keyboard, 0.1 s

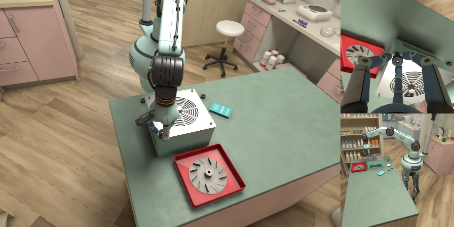R 14 556 423, 0 100 0, -19 0 98, 29, tips 0 -23 146, 21 9 147, -16 14 146. Base. Camera 1560, 5 74 67, 100 -7 0

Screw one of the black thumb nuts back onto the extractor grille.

> z7
